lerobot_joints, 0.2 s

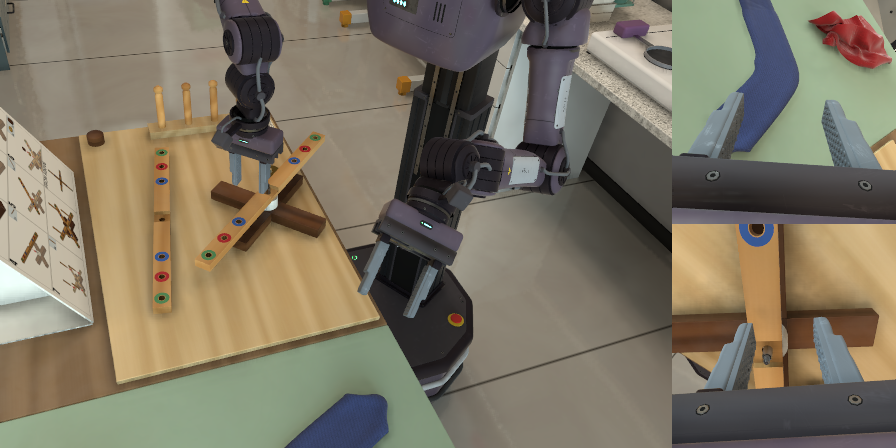R joints 96 25 -111 93 -71 4 140, 484 -99 928, 0 0 -100, 30 -95 0, 44. L joints 11 17 0 109 -9 -66 51, 638 308 1041, 81 16 -57, 41 -84 35, 60. Torso joints 781. Base. Camera 1166 566 1674, -62 -42 -66, -62 78 9
{"right_j1.pos": 95.7, "right_j2.pos": 25.3, "right_j3.pos": -110.9, "right_j4.pos": 93.2, "right_j5.pos": -71.4, "right_j6.pos": 4.0, "right_j7.pos": 140.3, "right_grip.pos": 40, "left_j1.pos": 11.1, "left_j2.pos": 17.3, "left_j3.pos": 0.1, "left_j4.pos": 109.4, "left_j5.pos": -8.8, "left_j6.pos": -66.0, "left_j7.pos": 51.1, "left_grip.pos": 54, "t1.pos": 781.4, "forward.pos": 0.0, "left.pos": 0.0, "turn_left.pos": 0.0}

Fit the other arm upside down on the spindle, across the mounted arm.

{"right_j1.pos": 97.5, "right_j2.pos": 28.6, "right_j3.pos": -113.7, "right_j4.pos": 89.2, "right_j5.pos": -69.9, "right_j6.pos": 6.9, "right_j7.pos": 124.0, "right_grip.pos": 40, "left_j1.pos": 11.2, "left_j2.pos": 17.3, "left_j3.pos": 0.0, "left_j4.pos": 109.3, "left_j5.pos": -8.8, "left_j6.pos": -66.0, "left_j7.pos": 51.1, "left_grip.pos": 54, "t1.pos": 782.0, "forward.pos": 0.0, "left.pos": 0.1, "turn_left.pos": 0.0}
